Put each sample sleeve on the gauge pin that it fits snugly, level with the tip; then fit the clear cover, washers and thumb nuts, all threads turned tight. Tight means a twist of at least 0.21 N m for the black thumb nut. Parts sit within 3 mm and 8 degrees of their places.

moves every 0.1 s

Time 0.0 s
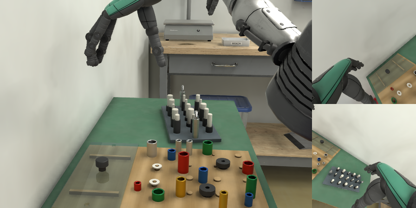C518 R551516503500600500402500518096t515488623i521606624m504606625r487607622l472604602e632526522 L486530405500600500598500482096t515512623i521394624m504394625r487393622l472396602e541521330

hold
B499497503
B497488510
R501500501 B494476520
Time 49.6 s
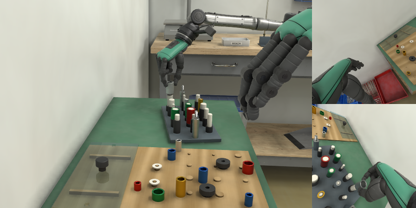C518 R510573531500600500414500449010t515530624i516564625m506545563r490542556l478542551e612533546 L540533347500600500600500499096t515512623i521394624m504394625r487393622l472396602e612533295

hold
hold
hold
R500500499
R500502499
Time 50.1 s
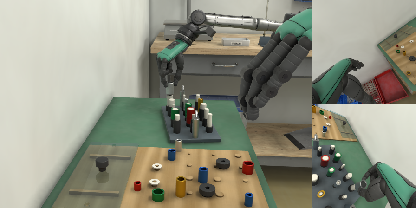C518 R510574531500600501414500449010t515530624i516564625m506545563r490542556l478542551e612533546 L540533347500600500600500499096t515512623i521394624m504394625r487393622l472396602e612533295

R500505499500501499500
R501508500
R501512500500500500500
R501515500
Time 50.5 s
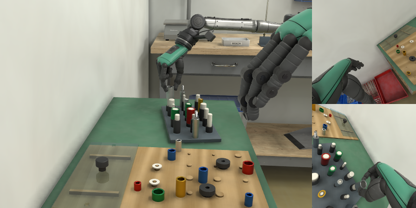C518 R510578530501600501414501449010t515530624i516564625m506545563r490542556l478542551e612533546 L540533347500600500600500499096t515512623i521394624m504394625r487393622l472396602e612533295

R500515499
R500513499
R500510500
R500508500
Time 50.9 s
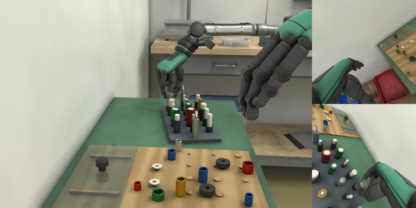C518 R510583530501600501414501449010t515530624i516564625m506545563r490542556l478542551e613535546 L540533347500600500600500499096t515512623i521394624m504394625r487393622l472396602e612533295

hold
hold
hold
R500500500500498500500t501507498i501494498
R500499500500497500500t500501500i500499500
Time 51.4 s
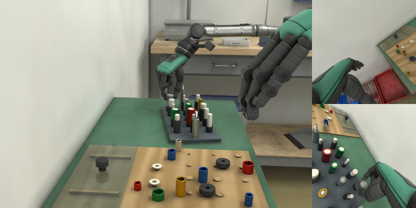C518 R510584530501600501414501448010t515530624i516564625m506545563r490542556l478542551e612535546 L540533347500600500600500499096t515512623i521394624m504394625r487393622l472396602e612533295

R500499500500497500500t500499500i500501500
R501498500500497500500t500498500i500501500
R501497500t500498500i500502500
R500494500t500498500i500503500
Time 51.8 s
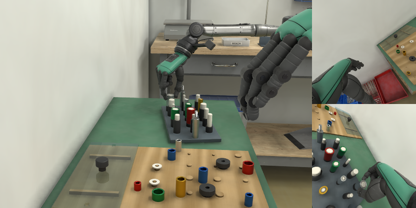C518 R510584530501600501416501445014t515527624i516566625m506545563r490542556l478542551e612535546 L540533347500600500600500499096t515512623i521394624m504394625r487393622l472396602e612533295

R500486497t500495500i500505500m500499504r500500503l500499503
R500480492m500499506r500499504
R500481479500499500500m500500506r501497504l501498506
R499486464i499501500m500500506r500499505l500499504
